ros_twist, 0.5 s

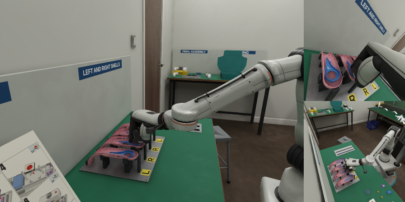R 708 168 86, 46 -8 -89, 80 -39 45, 0, tips 30 63 114, 24 70 177, 9 62 106, -14 57 94, -31 55 85. Base. Camera 320 791 476, 41 -86 -29, -90 -43 1

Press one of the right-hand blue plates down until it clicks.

twist: {linear: {x: 0.002, y: 0.001, z: 0.023}, angular: {x: -0.01, y: 0.00, z: 0.00}}
gripper: {position: 0.000}
thumb: {thumb_x: 0.000, thumb_y: 0.000, thumb_z: 0.000}
index: {index_x: -0.001, index_y: -0.002, index_z: -0.002}
middle: {middle_x: 0.000, middle_y: 0.000, middle_z: 0.000}
ring: {ring_x: 0.000, ring_y: 0.000, ring_z: 0.000}
little: {little_x: 0.000, little_y: 0.000, little_z: 0.000}
cmd_vel: {linear: {x: 0.001, y: 0.000}, angular: {z: -0.001}}
